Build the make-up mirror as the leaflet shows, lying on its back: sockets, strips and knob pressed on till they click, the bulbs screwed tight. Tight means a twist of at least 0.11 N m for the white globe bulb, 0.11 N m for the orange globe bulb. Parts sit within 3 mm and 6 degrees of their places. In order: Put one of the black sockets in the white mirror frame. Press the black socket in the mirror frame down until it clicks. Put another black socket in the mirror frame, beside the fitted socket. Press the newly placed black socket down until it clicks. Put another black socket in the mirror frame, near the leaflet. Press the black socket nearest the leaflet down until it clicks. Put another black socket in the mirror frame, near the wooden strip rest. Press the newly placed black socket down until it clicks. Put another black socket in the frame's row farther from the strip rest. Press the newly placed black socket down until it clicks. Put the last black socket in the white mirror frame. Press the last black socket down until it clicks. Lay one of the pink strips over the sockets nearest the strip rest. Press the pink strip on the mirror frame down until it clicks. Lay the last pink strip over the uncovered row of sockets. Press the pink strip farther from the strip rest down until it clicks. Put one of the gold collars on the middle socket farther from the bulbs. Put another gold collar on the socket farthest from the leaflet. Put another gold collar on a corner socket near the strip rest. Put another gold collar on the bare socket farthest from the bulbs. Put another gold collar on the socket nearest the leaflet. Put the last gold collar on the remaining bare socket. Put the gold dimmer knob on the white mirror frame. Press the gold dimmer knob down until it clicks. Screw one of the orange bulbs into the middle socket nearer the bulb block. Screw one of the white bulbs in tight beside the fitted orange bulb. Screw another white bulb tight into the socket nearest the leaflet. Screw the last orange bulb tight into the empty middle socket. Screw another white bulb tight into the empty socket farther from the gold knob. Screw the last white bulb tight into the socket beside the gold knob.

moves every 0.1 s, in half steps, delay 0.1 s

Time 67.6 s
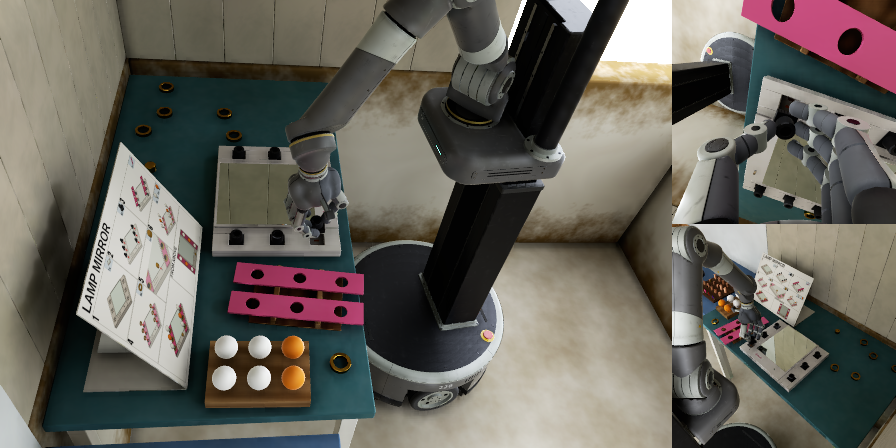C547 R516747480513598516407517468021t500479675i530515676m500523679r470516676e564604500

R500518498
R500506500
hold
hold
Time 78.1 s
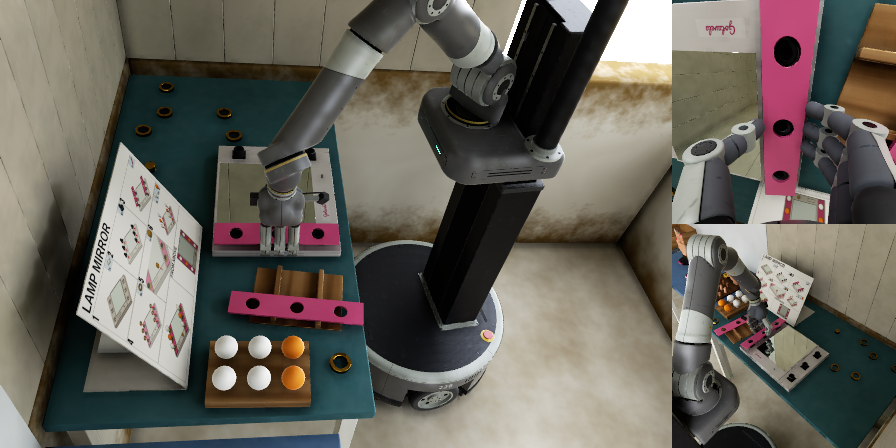C547 R493754476498598521508521403051t500462676i530536678m500536678r470536678e549613501

R499500508490500499500
R501500508479500497500
R501504506475500497500
R499504504475500497500
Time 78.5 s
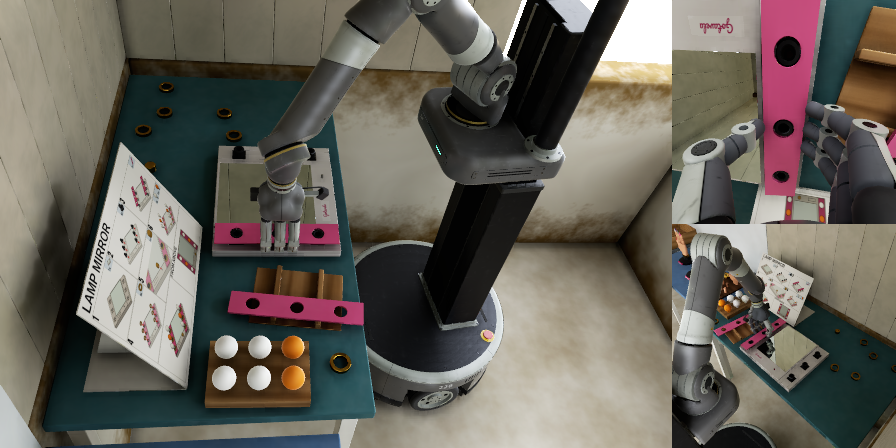C547 R493755478499599511509511401051t500462676i530536678m500536678r470536678e547612506

R500502502484500498500
hold
R500500500
hold
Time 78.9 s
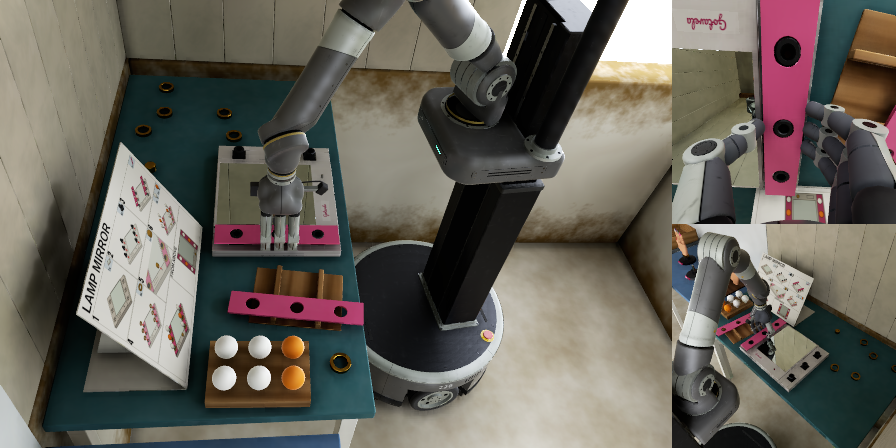C547 R493755478500600501509501400051t500462676i530536678m500536678r470536678e545610513

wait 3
Rt500509498i500496499m500495499r500496499
Rt500503500i500499500m500498500r500499500
Rt500499500i500501500m500501500r500501500
Rt500498500i500502500m500502500r500502500
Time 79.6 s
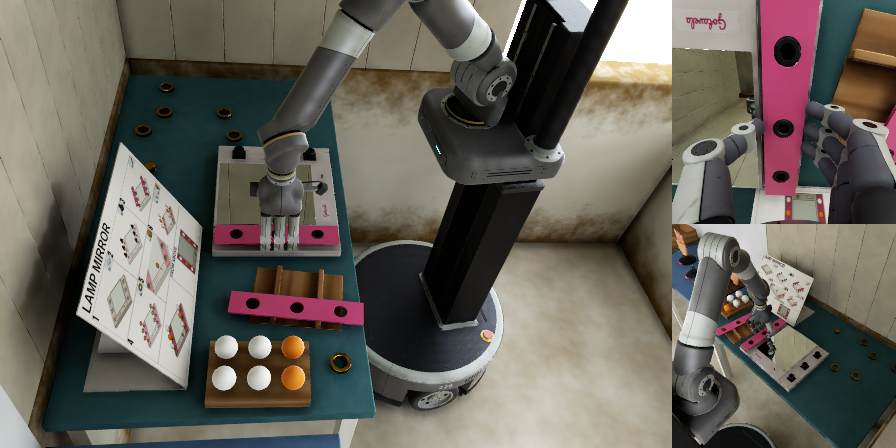C547 R493756478500600501509501400052t500461676i530536678m500536678r470536678e545610513

Rt500497500i500503500m500504500r500503500
Rt500497500i500503500r500503500
hold
Ri500502500
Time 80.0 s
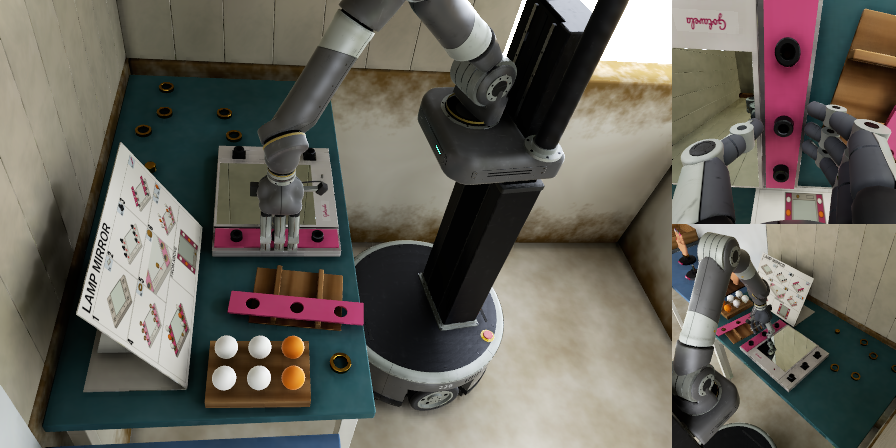C547 R493755478500600501509501400057t500459676i530539678m500539678r470539678e545610513

hold
R500494500498500500500
R500486500498508500500
R500486500498544500500
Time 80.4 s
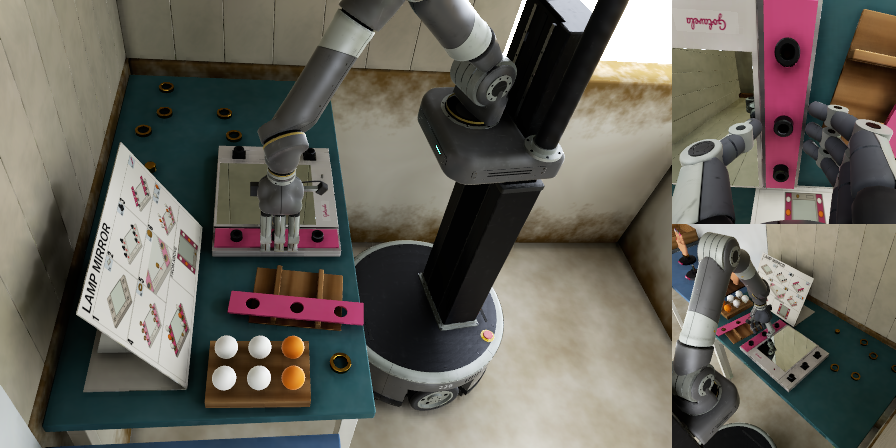C547 R493755478500600501509501400059t500458676i530540678m500540678r470540678e545610513

R500492500500582500500
R500498498500596500500
R499500496500600500500
R502502498500600500500
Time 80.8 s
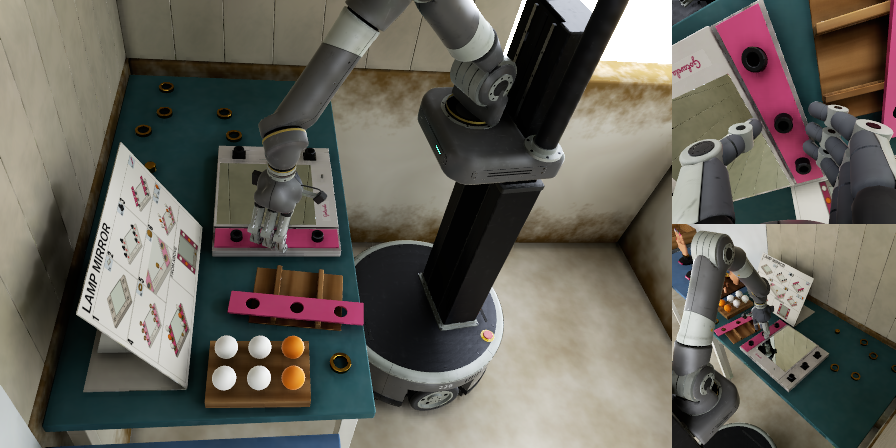C547 R493753477500600500457500410059t500458676i530540678m500540678r470540678e549609510

R502504498500600500500t500501500m500499500
R500506498500600500500t500504499i500498500m500498499r500498500
R500508498500592500500t500502500m500498500e519510461
R500512500500558500500t500505499m500497500r500498500
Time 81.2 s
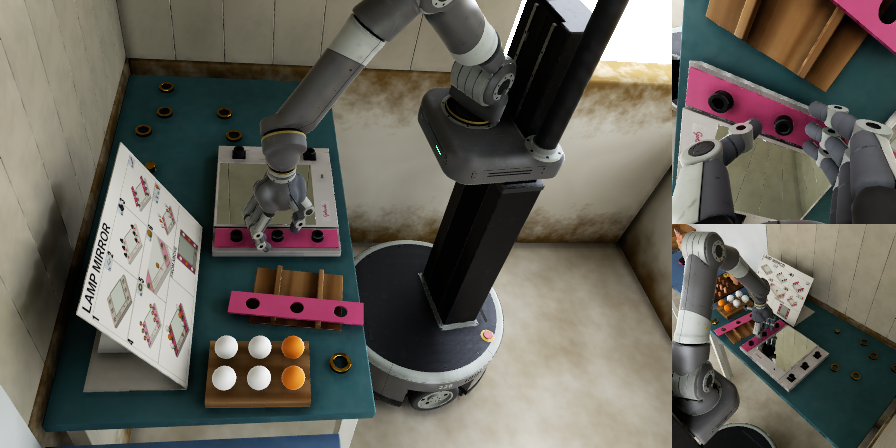C547 R493754477500600500406500466058t500458676i530540678m500540678r470540678e552610502

R502518500t500499500m500499500
R500520502t500499500
R502524502m500501500r500501500
R502530502m500502501
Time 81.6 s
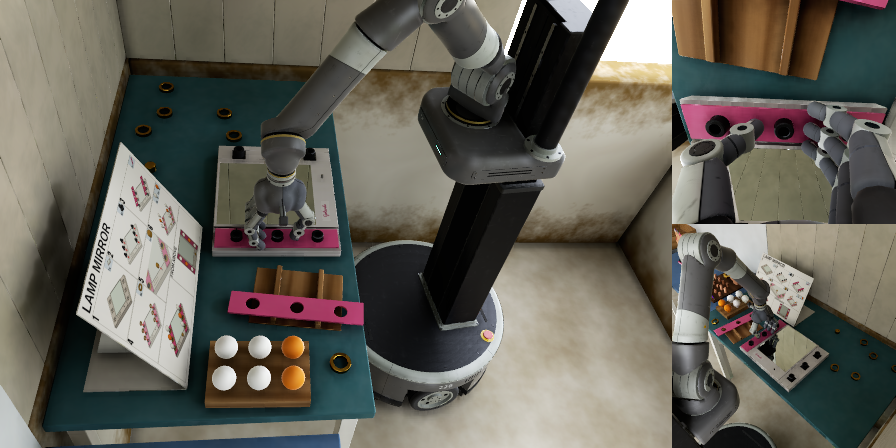C547 R493756477500600500400500492054t500460675i530539678m500537677r470538678e553611498

R502534502t500499501
R502534502m500503501r500502501
Rm500503502r500502502
Rm500504502
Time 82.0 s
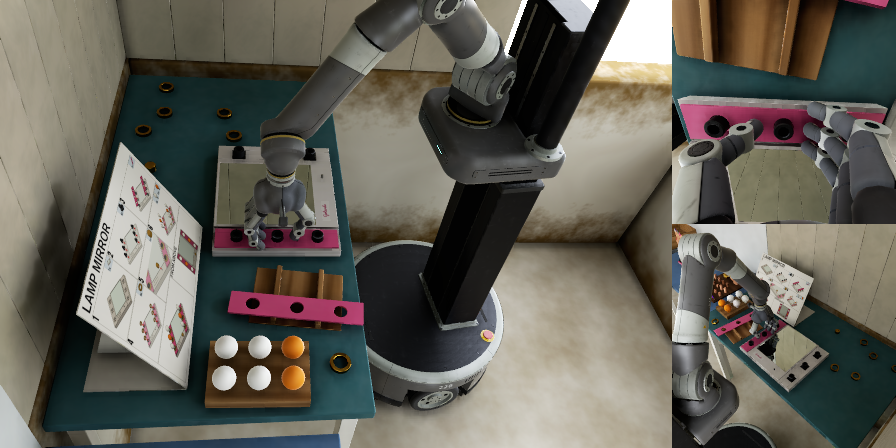C547 R493756477500600500400500492054t500459675i530539678m500537677r470537677e553612498

Rr500503502
R504530501t500497502i500502500m500507502r500506502
R504504499m500508502
R505476495500494500500t500496502m500508502r500507502
R508464473498474500500m500507501
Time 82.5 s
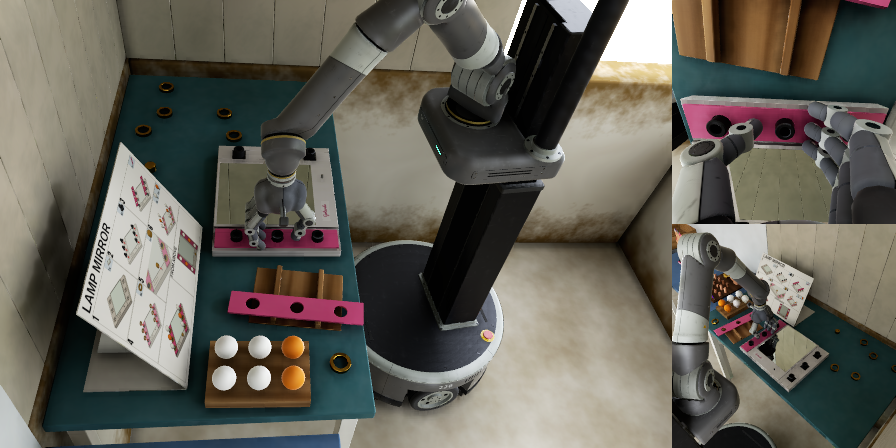C547 R493755476500600501400500491060t500458676i530540678m500541679r470541679e554612498

R516466451498454500500t500500499m500499499r500500499
R518482437500442500500m500497499r500498499
R519494429502436500500r500497499
R520498429500436500500m500498500
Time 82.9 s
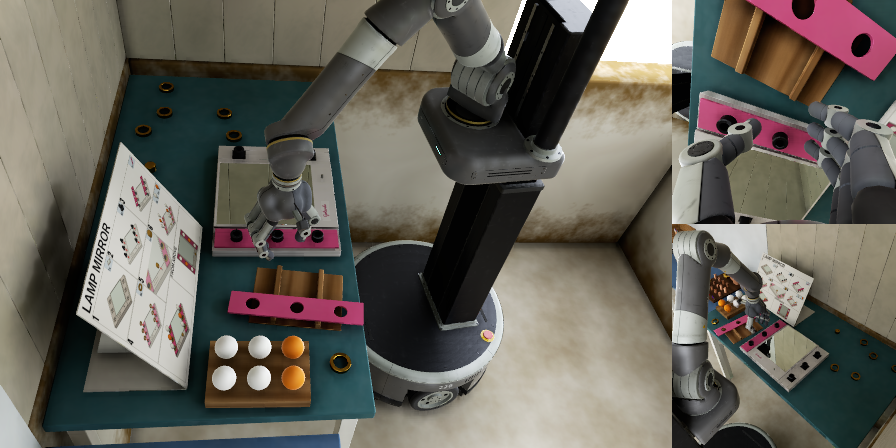C547 R497750465500600500410500456062t500457676i530540678m500542678r470542678e557609499

R521496431500438500500
R521494433500438500500
R521496431500436500500
R521496431500438500500
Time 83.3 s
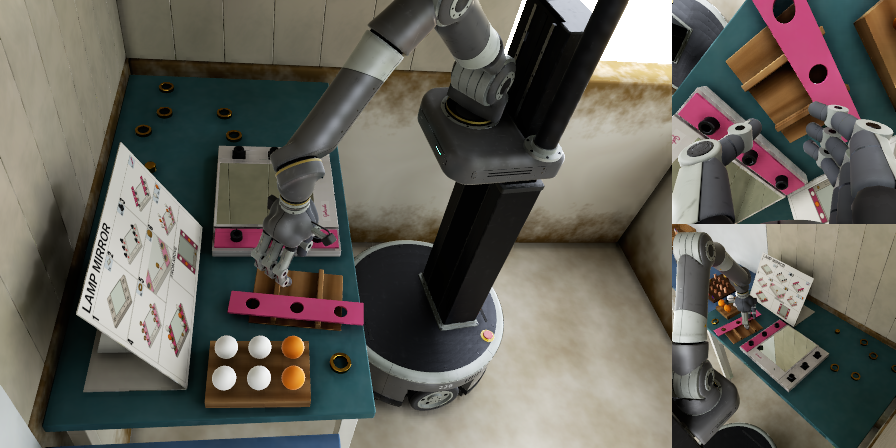C547 R502749449500600500442500418061t500457676i530540678m500541678r470541678e557611496

R521496431498438500500
R521502433498440498500
R518508439500446500500
R509518462500466500500
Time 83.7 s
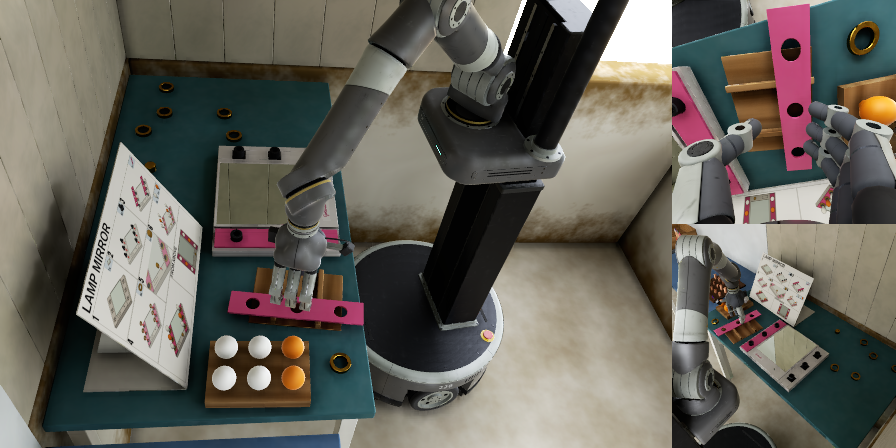C547 R506749434500600500486500401061t500457676i530540678m500541678r470541678e555615492

R504526487
R502518500498498500500
R500506500
hold
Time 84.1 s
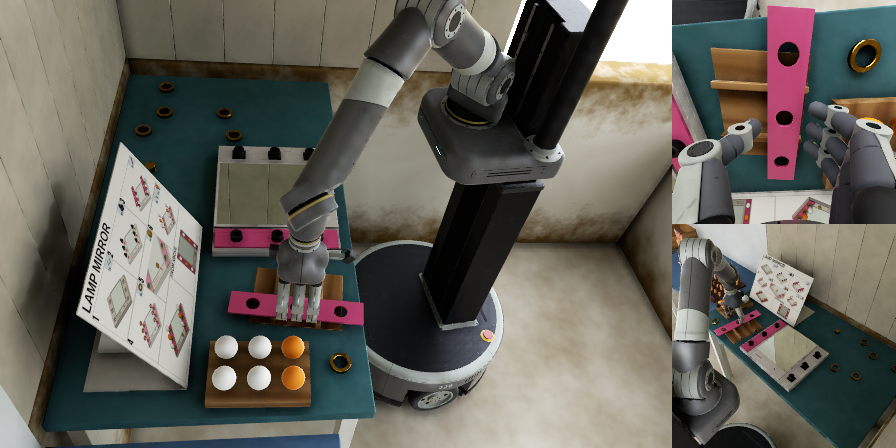C547 R507753431500600500497500400061t500457676i530540678m500541678r470541678e553619489

hold
hold
R500508500
R500516500
R500526500
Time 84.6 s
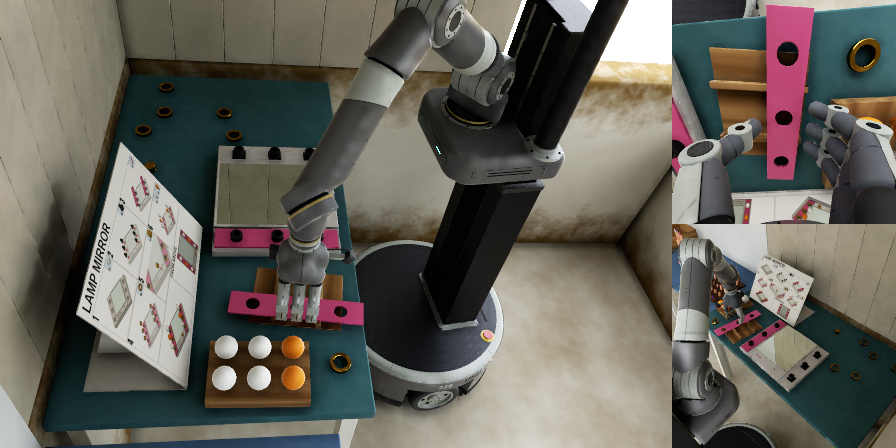C547 R507753431500600500497500400061t500457676i530540678m500541678r470541678e553619489

R500534500500502500500t500501500
R500528500t500504500i500498500m500498500r500498500
R500516500500500500500t500503500i500497500m500496500r500497500
R500508500t500505500i500495500m500495500r500495500
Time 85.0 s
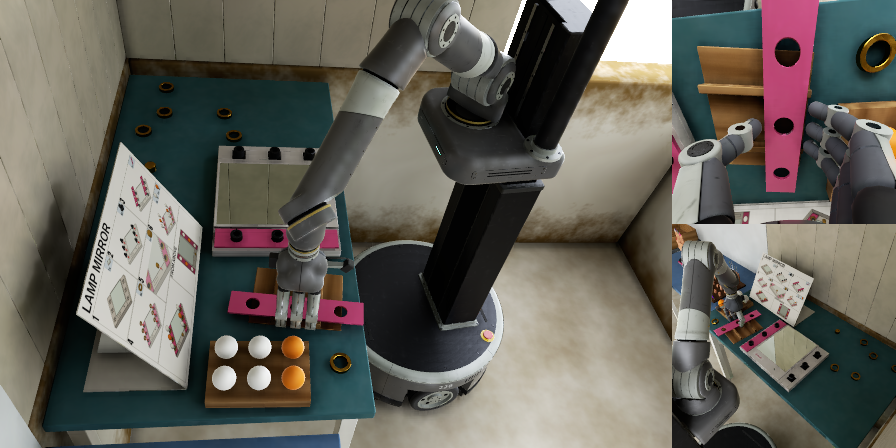C547 R507759430500600500496500400060t500458676i530540678m500541678r470540678e551622487

R500504500t500505500i500495500m500495500r500495500
R500502500t500501500i500495500m500495500r500495500
Rt500502500i500499500m500499500r500499500
Rt500507498i500498499m500497499r500498499
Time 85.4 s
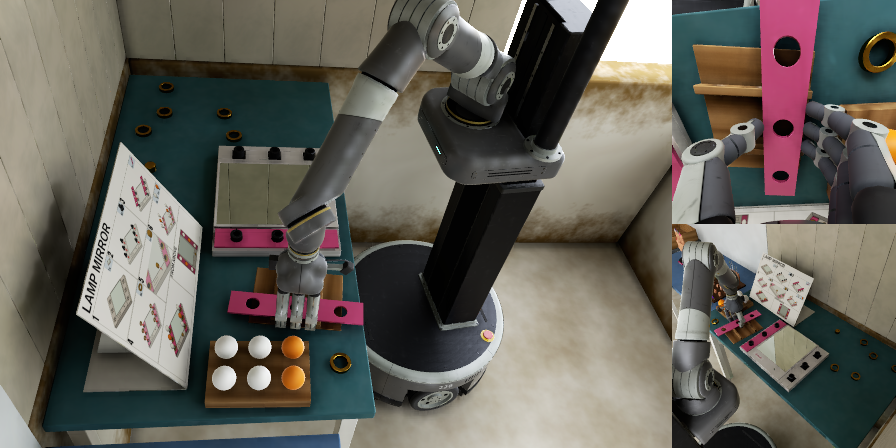C547 R507761430500600500496500400053t500460676i530536678m500536678r470536678e551623487

Rt500513497i500496499m500496499r500496499
R500498500t500513497i500495499m500495499r500495499
R500486502i500494499m500494499r500494499
R499474508t500512498m500493499e511482509
R493468539498498500500e508468527
R487470570
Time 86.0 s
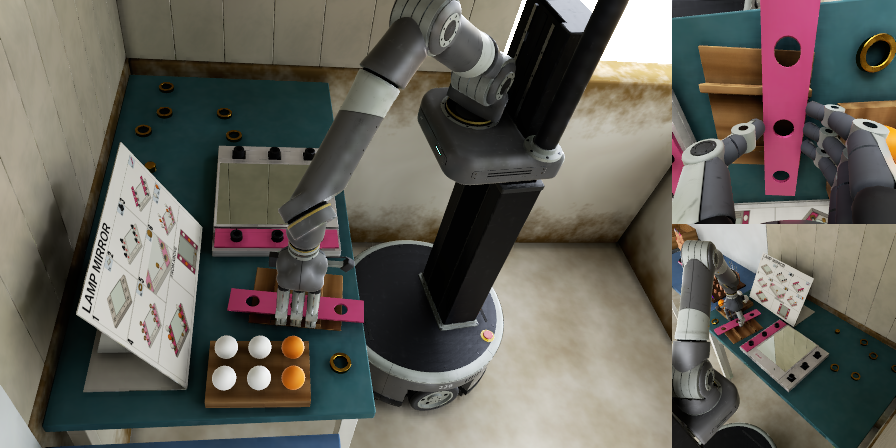C547 R507758431500600500496500400051t500462676i530536678m500536678r470536678e552621488

R482476593496498499500
R484482601494498499500
R484484603496498499500
R484486603496496499500
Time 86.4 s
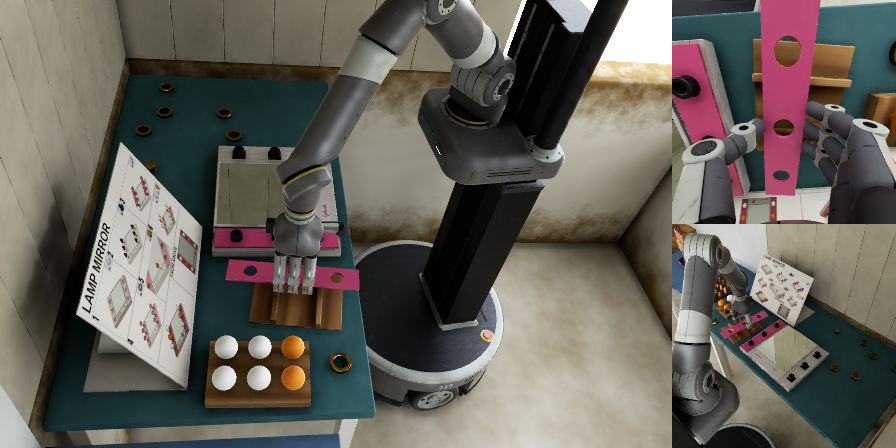C547 R504753450500600496498496400051t500462676i530536678m500536678r470536678e551611501

R484488601496496499500
R482490603496498499500
R482494603496498499500
R484496601496498499500
